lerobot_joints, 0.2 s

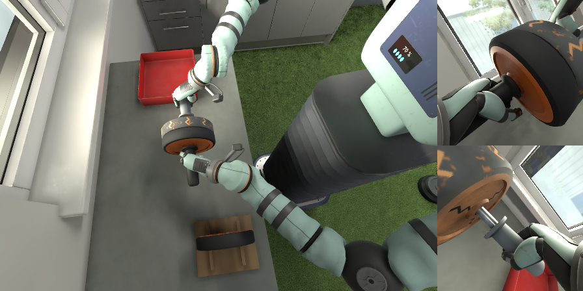R joints 50 48 -59 98 54 -83 91, 532 -199 955, 0 -4 -100, 100 -9 1, 0, tips 14 35 101, 17 44 102, 5 38 101. L joints 50 26 -69 77 -1 -29 100, 562 -29 931, 30 -46 -83, -85 26 -45, 0, tips 16 -30 105, 17 -35 76, 4 -26 65. Torso joints 365. Base. Camera 509 190 1521, -8 -38 -92, -97 23 -1
{"right_j1.pos": 49.6, "right_j2.pos": 47.9, "right_j3.pos": -59.1, "right_j4.pos": 97.8, "right_j5.pos": 54.3, "right_j6.pos": -83.3, "right_j7.pos": 91.0, "right_grip.pos": 0, "right_thumb_x.pos": 13.8, "right_thumb_y.pos": 35.4, "right_thumb_z.pos": 101.1, "right_index_x.pos": 17.3, "right_index_y.pos": 44.1, "right_index_z.pos": 102.2, "right_middle_x.pos": 4.7, "right_middle_y.pos": 38.2, "right_middle_z.pos": 100.9, "left_j1.pos": 50.4, "left_j2.pos": 26.1, "left_j3.pos": -69.3, "left_j4.pos": 77.0, "left_j5.pos": -0.5, "left_j6.pos": -28.9, "left_j7.pos": 99.8, "left_grip.pos": 0, "left_thumb_x.pos": 15.9, "left_thumb_y.pos": -29.5, "left_thumb_z.pos": 104.8, "left_index_x.pos": 16.7, "left_index_y.pos": -34.8, "left_index_z.pos": 76.1, "left_middle_x.pos": 4.1, "left_middle_y.pos": -26.0, "left_middle_z.pos": 65.1, "t1.pos": 364.8, "forward.pos": 0.0, "left.pos": 0.0, "turn_left.pos": 0.0}

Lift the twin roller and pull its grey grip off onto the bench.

{"right_j1.pos": 48.6, "right_j2.pos": 52.3, "right_j3.pos": -59.0, "right_j4.pos": 99.0, "right_j5.pos": 54.7, "right_j6.pos": -79.6, "right_j7.pos": 88.6, "right_grip.pos": 0, "right_thumb_x.pos": 18.3, "right_thumb_y.pos": 68.5, "right_thumb_z.pos": 79.4, "right_index_x.pos": 16.0, "right_index_y.pos": 21.0, "right_index_z.pos": 89.5, "right_middle_x.pos": 4.6, "right_middle_y.pos": 32.0, "right_middle_z.pos": 96.6, "left_j1.pos": 50.5, "left_j2.pos": 26.3, "left_j3.pos": -69.3, "left_j4.pos": 77.2, "left_j5.pos": -0.3, "left_j6.pos": -28.9, "left_j7.pos": 99.8, "left_grip.pos": 0, "left_thumb_x.pos": 16.2, "left_thumb_y.pos": -32.2, "left_thumb_z.pos": 104.7, "left_index_x.pos": 16.5, "left_index_y.pos": -33.8, "left_index_z.pos": 74.9, "left_middle_x.pos": 4.6, "left_middle_y.pos": -27.5, "left_middle_z.pos": 55.6, "t1.pos": 365.7, "forward.pos": -0.1, "left.pos": 0.1, "turn_left.pos": 0.0}
